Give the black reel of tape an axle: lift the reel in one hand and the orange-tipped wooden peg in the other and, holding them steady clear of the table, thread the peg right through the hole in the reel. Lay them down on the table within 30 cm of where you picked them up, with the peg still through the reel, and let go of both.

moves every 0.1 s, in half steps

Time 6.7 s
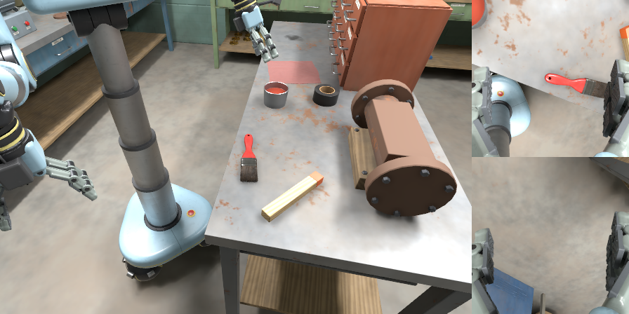C543 R419596321500600500583500555104e377565383 L519591462540590484522473406104e521507539

L500500500500500500471
L506502498500498502500
L512506492500498504500
L527510479500494510500
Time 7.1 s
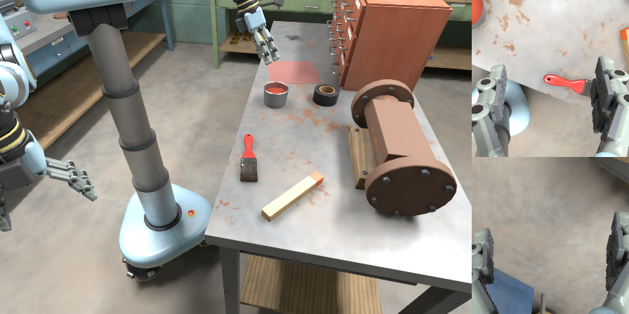C543 R419596321500600500583500555104e377565383 L521592460538591484524474406076e519510541

L543518469501490518500
L559522454499486526500
L568526444497484530500
L572526436495482534500
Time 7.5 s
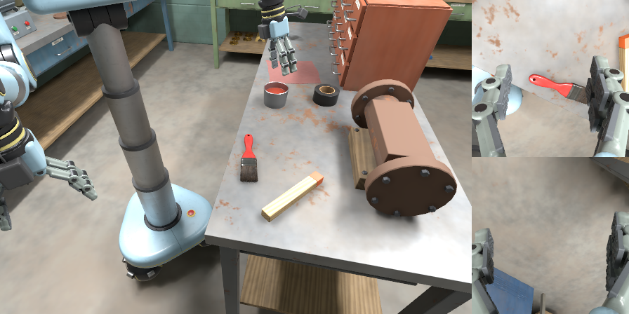C543 R419596321500600500583500555104e377565383 L533597451521597487538480410075e509535538

L570526434495482534500
L566524428493480534500
L559522422491478534500
L551520416489476532500
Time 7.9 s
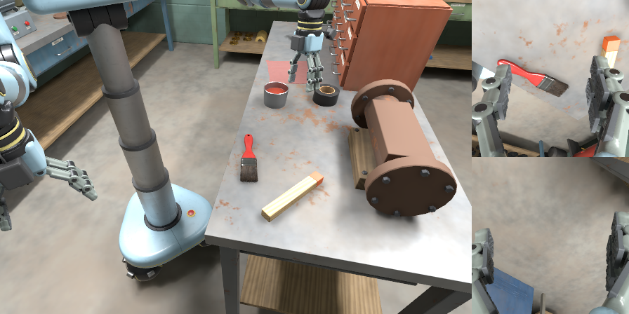C543 R419596321500600500583500555104e377565383 L546602435496598483555488417075e507554515

L545518412489478530500
L537514407489478528500
L529510403487478526500
L523506401487478524500
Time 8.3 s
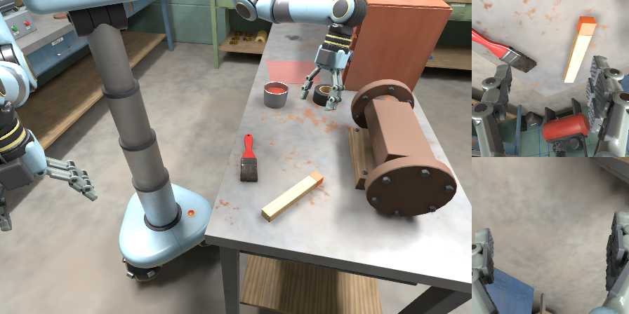C543 R419596321500600500583500555104e377565383 L553605415478593472568495427075e509557489

L517502401489480520500
L513498406489482518500
L509496416490482514500
L506496438492486510500
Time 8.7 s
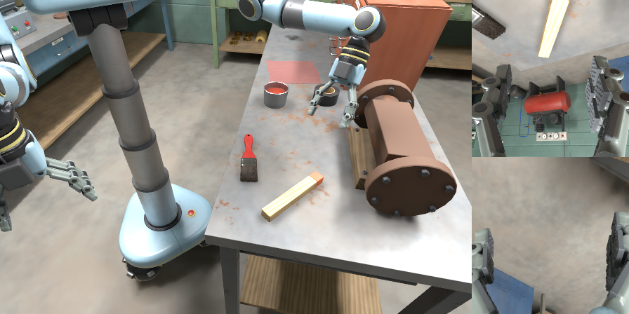C543 R419596321500600500583500555104e377565383 L555605395469587462577500436075e511551468

R498498502 L505498462494490506500
L505500484
L504500496500496500500
hold
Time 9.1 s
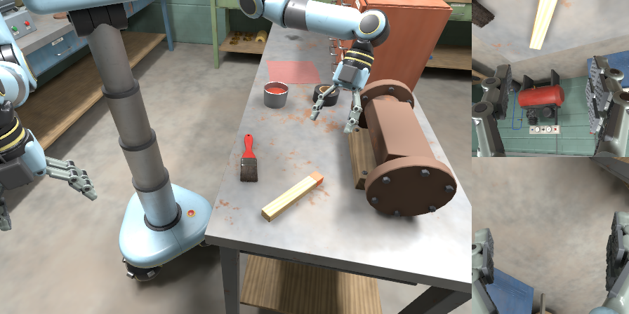C543 R419596321500600500583500555104e377565383 L555604391468585459579500438075e512549463

hold
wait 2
L502500504
hold
hold
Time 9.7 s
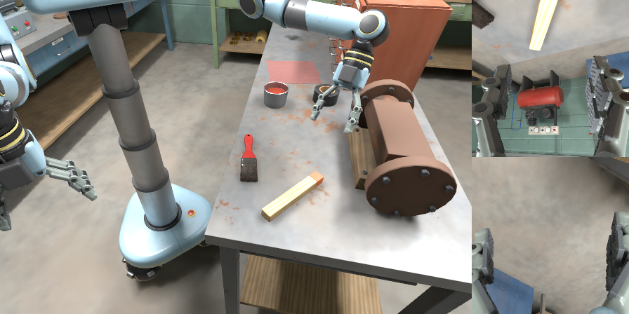C543 R419596321500600500583500555104e377565383 L556605391468586459579500438075e512549464

hold
R500504500 L498502502
R500514500e500514500 L498512502e500516502
R500528502e500530500 L500528500e500530502
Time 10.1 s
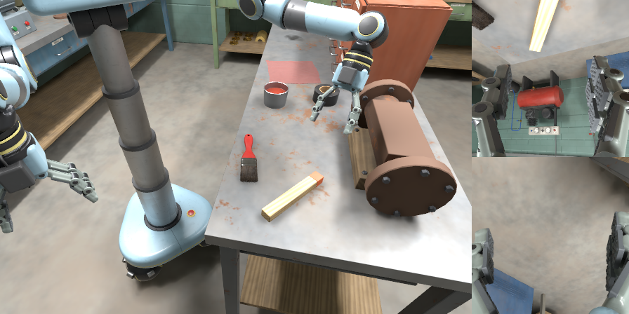C543 R419598321500600500583500555104e377566383 L556607392468586459579500438075e512550464

R500540502e500542500 L500542500e500542500
R500550500e498546502 L500550500e500544498
R498554500e498546502 L500554500e500544498
R498548500e498546500 L500548500e500544500
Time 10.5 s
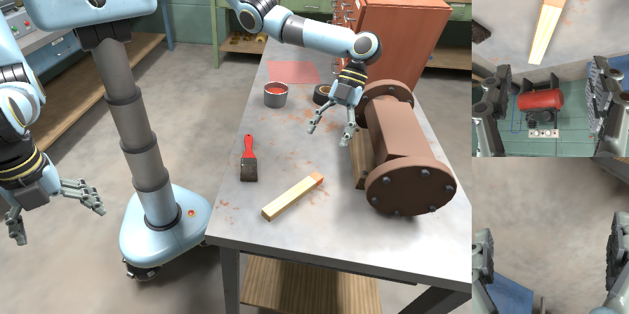C543 R419609321500600500583500555104e377575384 L556617391468586459579500438075e512558463

R500544500e500544500 L500544500e500546500
R500542500e500544500 L500542502e500546502
R500542502e500544500 L500542502e500546502
R498542502e500544500 L500542500e500546502
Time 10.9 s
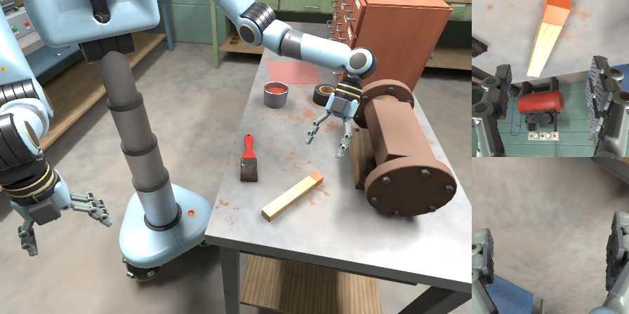C543 R419618321500600500583500555104e377584384 L556627392468586459579500438075e512568463

R498542500e500544500 L498542500e500546500
R500542500e500544500 L498542500e500544500
R500542500e500542500 L500542500e500544502
R500538502e500542500 L500538500e500544502
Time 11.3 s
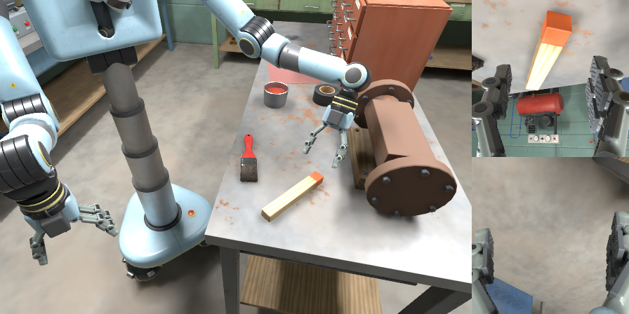C543 R419627321500600500583500555104e377594384 L556636391468586459579500439075e512577463

R500528500e502540496 L500528500e502544504
R500514500e502526496 Le502528504
hold
hold
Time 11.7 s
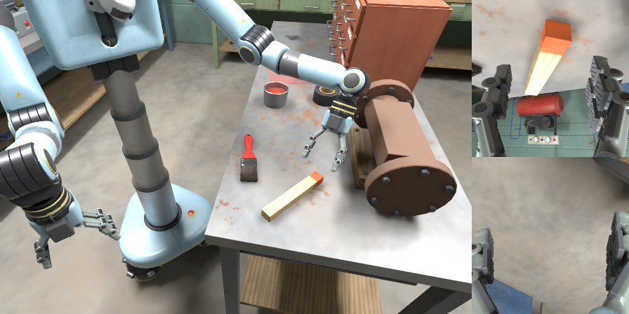C543 R419629321500600500583500555104e377599383 L556638391468586459579500439075e512583464

hold
hold
L496506496
L490512490
L481522483
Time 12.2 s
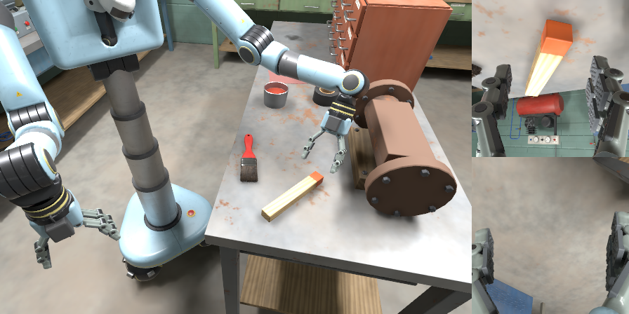C543 R419630321500600500583500555104e377599383 L555639390468586459579500438075e511583463

L477530477
L475538473
L477538473
L481534479
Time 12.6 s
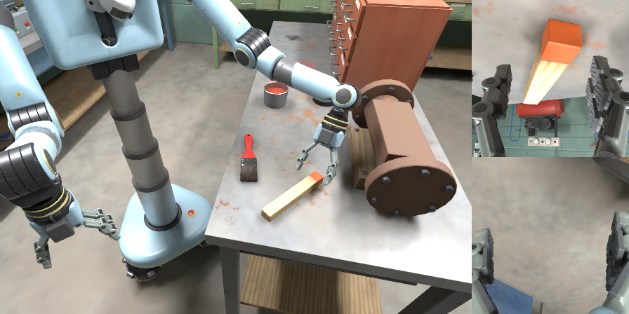C543 R419630321500600500583500555104e377599383 L550647385468586460579500438075e508584459

L488526486
L494516492
L496510496
hold
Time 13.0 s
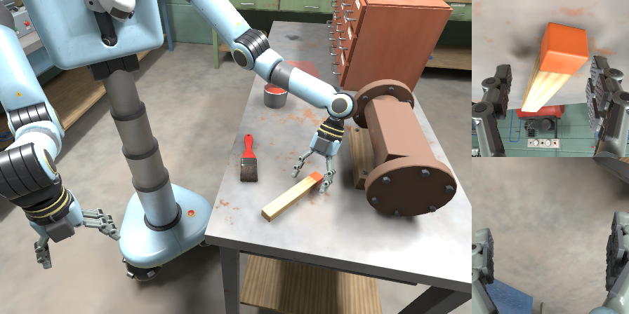C543 R419630321500600500583500555104e377599383 L548651383468586459579500438075e508583456

hold
L500500502500500500460
L500500502500500500460
L500498500500500500460
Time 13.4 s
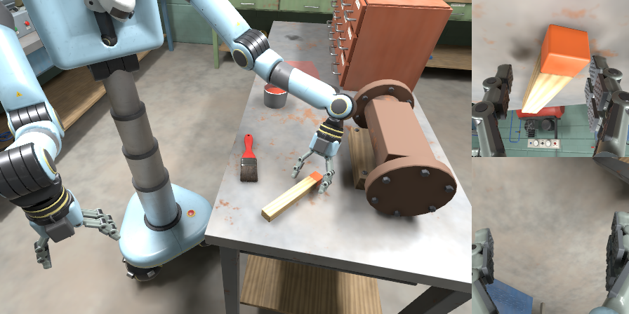C543 R419630321500600500583500555104e377599383 L548651383468586459579500438069e507583456

L500498500500500500460
L500498500500500500460
L500500500500500500460
L500500502500500500490
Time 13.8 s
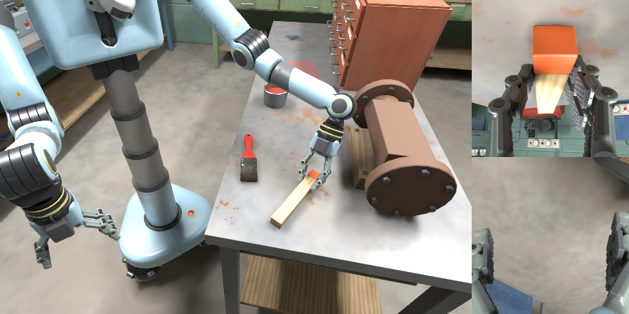C543 R419630321500600500583500555104e377599383 L548651383468586459579500438032e508583456

L500500500500500500490
L500500500500500500490
hold
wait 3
R504498496498494498464 L500492502
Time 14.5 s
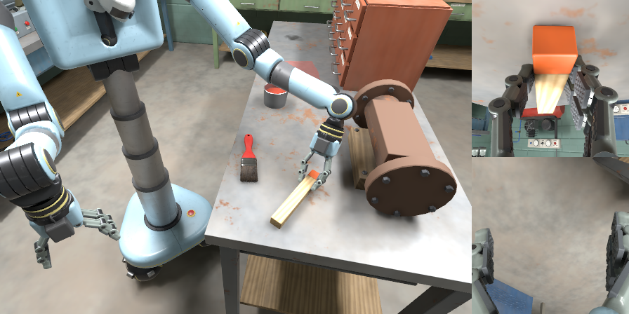C543 R419630321500600500583500555104e377599383 L548651383468586459579500438032e508583456

R512498492496488496500 L502484504
R524496485492478494500 L504468508
R533496479490470492500 L502456510
R545494476488462488500 L492448502500504500500
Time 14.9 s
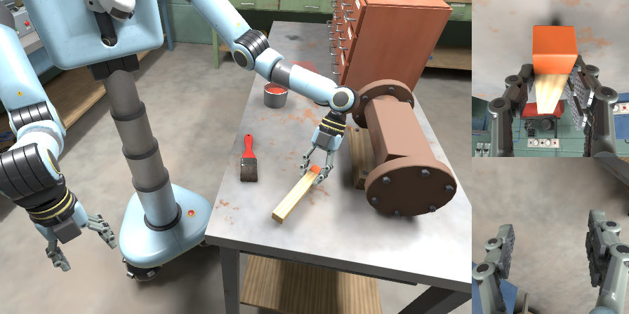C543 R424629318504600496574500567068e379598383 L549645384468586460579500439032e508585459

R553494476488456486500 L476448491500508500500
R559492480487452484500 L451454476498510502500
R564490486487450482500 L431460460498514502500
R566488494489452480500 L414468451500518502500
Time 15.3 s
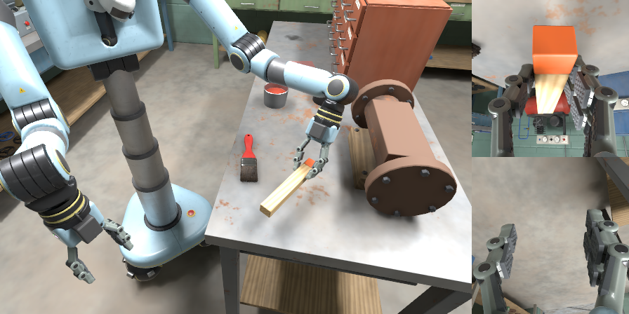C543 R436628314517598491548500588068e383596382 L540636380466586462574500433032e504588458

R564486500491452480500 L408470445500520502500
R564484508493452478500 L404472443500518502500
R565484518495452478500 L404472443498518500500
R565482524497452478500 L412474451498518500500
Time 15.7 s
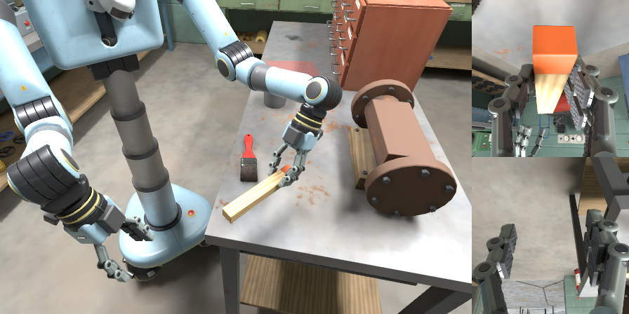C543 R450625315534594495516500599068e386593381 L521630368461586467565500424032e494590449

R561480530499452478500 L427476458500516502500
R557478538501452478500 L449482470500510502500
R551476544501452480500 L467488479498506502500
R546474551503452480500 L484494493
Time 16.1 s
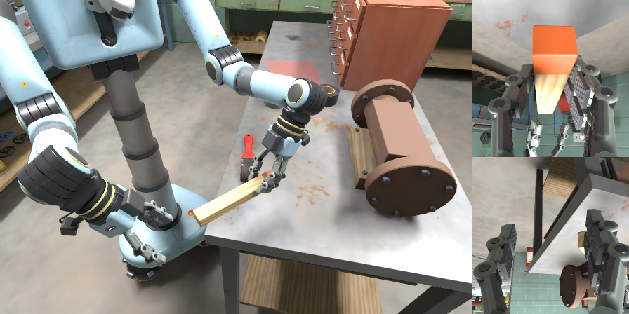C543 R462621322547588509481500598068e390591379 L509627361458586470558500419032e488589442

R542474553505452480500
R534476551507458482500
R524478545508464486500 L500500500
R515484534506474490500
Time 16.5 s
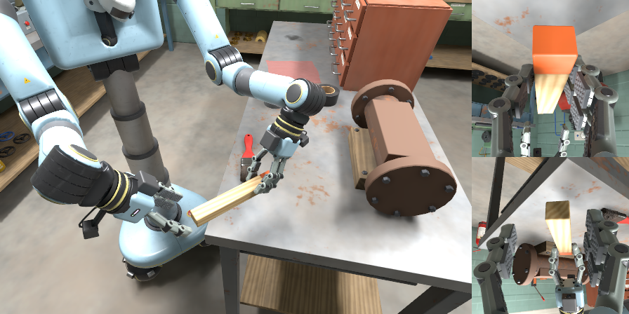C543 R469616333551581528452500588068e393588379 L509627361457585470558500419032e488589442

R509488522504482494500
R504494512
hold
hold
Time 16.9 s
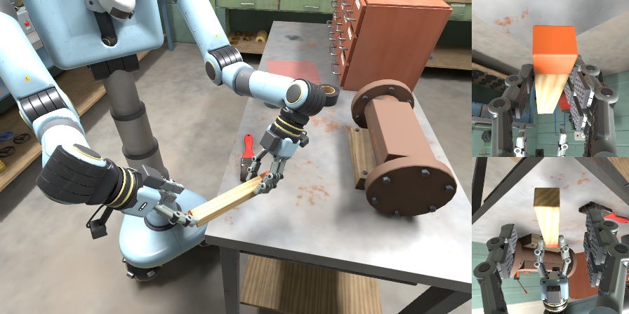C543 R471615336551579534445500584068e394587378 L509627361457585470558500419032e488589442

hold
R498500500
hold
R498500502 L498498500
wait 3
R502504502
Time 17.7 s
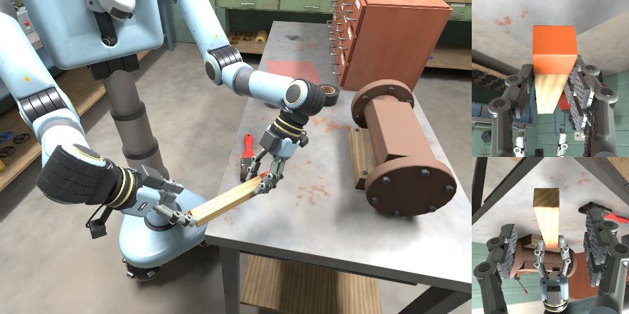C543 R470615336551579533445500584068e394587378 L509627361457585470558500419032e488589442

R506512504
R514522508 L500498500
R520530511500498500500
R524538513
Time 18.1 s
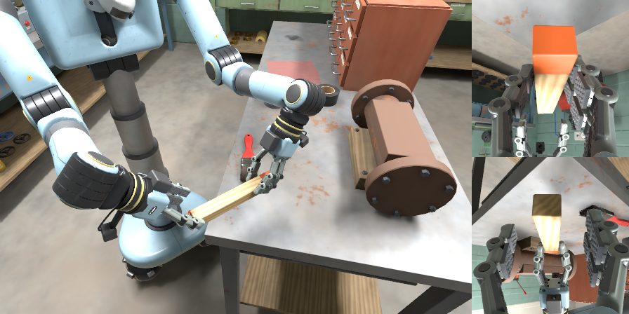C543 R474620337551579534444500583068e395587379 L509627361458585470558500419032e488589442

R526538513
R522532513
R516524509
R508516506
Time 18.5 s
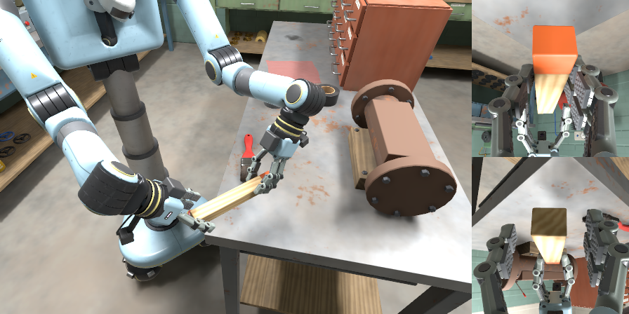C543 R478627340551579534444500583068e397586381 L509627361457585470558500419032e488589442

R504508504
hold
hold
R500498500500500500460
R500498500500500500460
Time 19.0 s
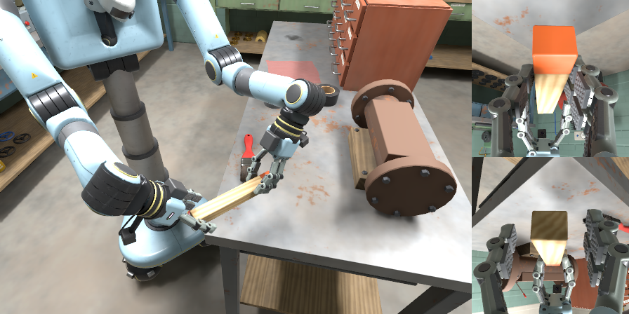C543 R479627340551579534444500583068e398586381 L509627361457585470558500419032e488589442

R500498500500500498460
R498498500500500500460
R498500502500500500460
R500498502500500500465
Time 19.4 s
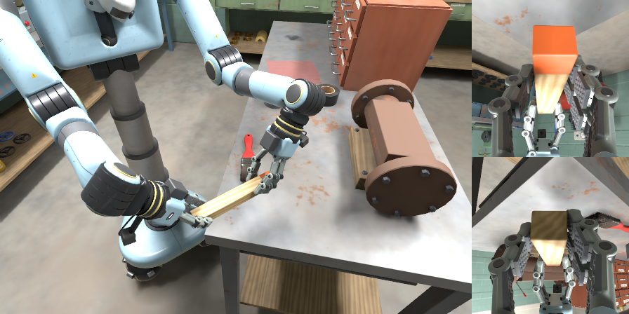C543 R479627340551579534444500583033e398586381 L509627361458585470558500419032e488589442

hold
hold
L498498500
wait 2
L498498500500500500524
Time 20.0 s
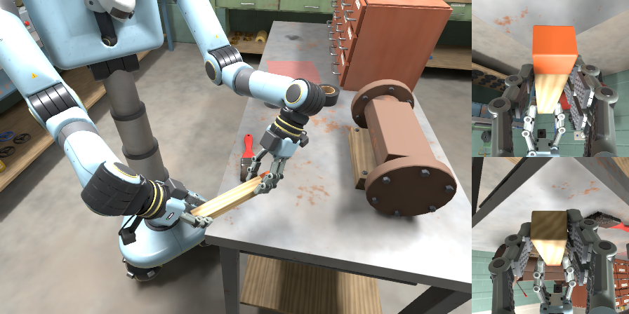C543 R479627340551579534445500583032e398586381 L509627361458585470558500419032e488589442

hold
hold
hold
hold
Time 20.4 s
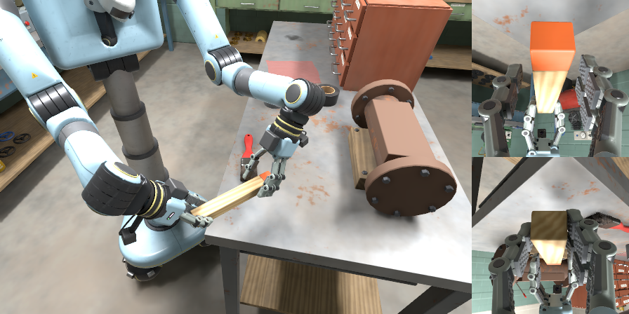C543 R479627340551579534444500583032e398586381 L508627360458585470558500419056e488589442

R498498500
L502496502500500500540
L504490504500500500540
R496500498 L510482512500500500540
R490500494 L519476521500500500539
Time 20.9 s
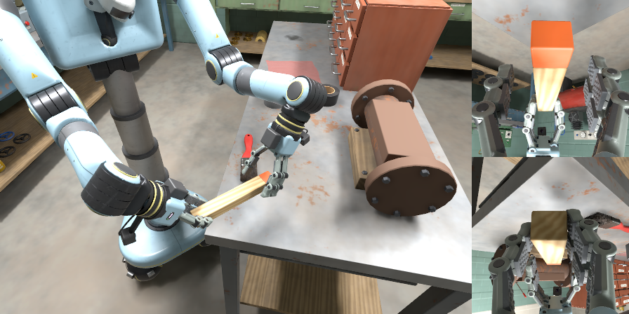C543 R478627340551579534444500583032e398586381 L510625361458585470558500419077e489589443

R480498487 L527480537
R465498479 L534492553502500498500
R453498472 L542508571
R445498466 L547522584502500498500
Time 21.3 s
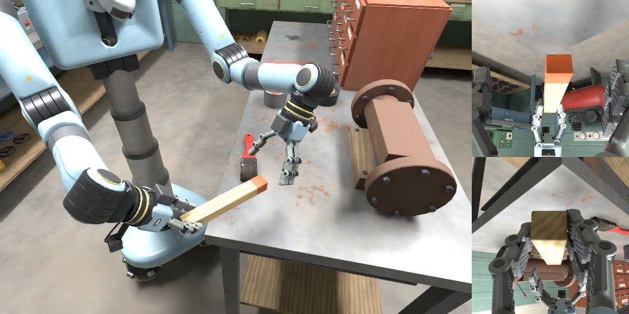C543 R472627335551579534444500583032e394587379 L517623372459586470558500419104e494591450

R441498462 L549532594504500496500
R439498460 L549534596506500494500
R437498460 L549532596506500492500
R435498458 L549530598508500492500
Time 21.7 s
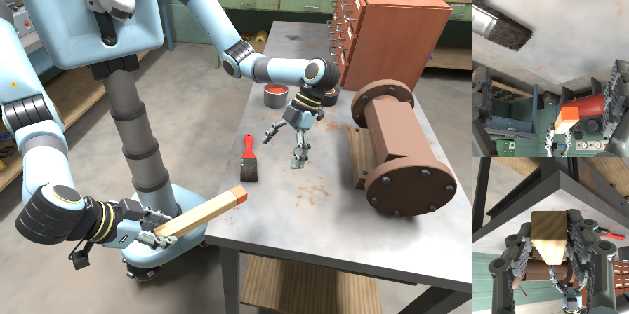C543 R459627327551579534444500583032e385588373 L527630391463589473558500419104e500595467

R435498458 L547528600508500490500
R435498458500502500500 L547526600510500490500
R437498460 L549526602510498488500
R443498464 L551524602512498486500
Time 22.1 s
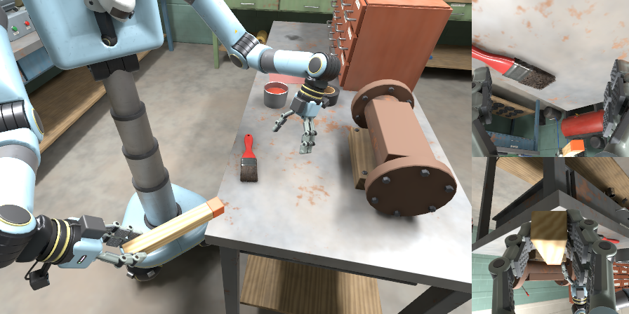C543 R446627318551579534445500584032e376588368 L537635412470593478559500419104e505595485

R455498471 L549520602513498484500
R469498481 L551516602515498481500
R482500491 L551514604515498479500
L553512604515498477500
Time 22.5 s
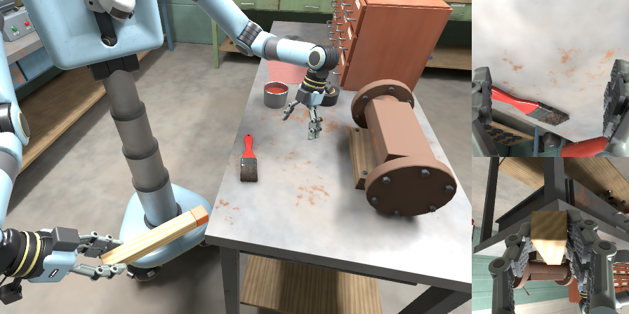C543 R439627314551579534445500584032e372587365 L548639433483598487560500420104e509591503

L553510602517498477500
L555506602519498475500
R500498500502502498500 L555502604521496473500
L555498604523496471500
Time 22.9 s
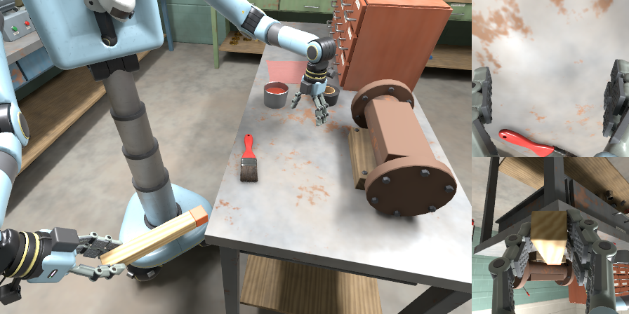C543 R439627314552579534446500584032e372587365 L560641455500600500562500421104e512582519

R498498500500500500500 L555496604525496471500
L557492602527496469500
L559486602527496467500
L559480602529496465500
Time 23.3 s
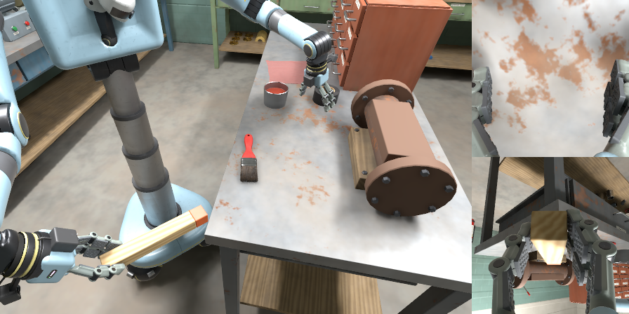C543 R439627314551579534446500584032e372587365 L570639473519597516563500423104e514571530

L555478596529496465500
L547478586529498467500
L536480567523498473500
L526486545515498481500
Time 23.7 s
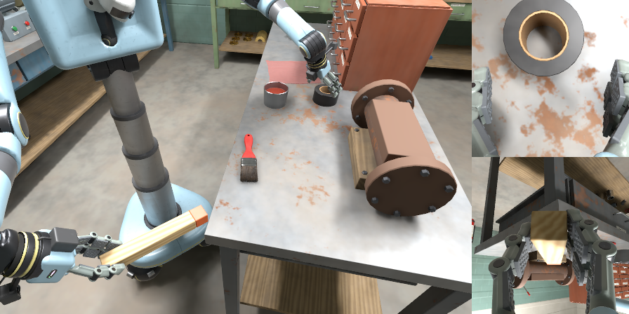C543 R439627314551579534446500584032e372587365 L582635494542584536565500424104e515562536

L513492526510498490500
L504496512
hold
hold
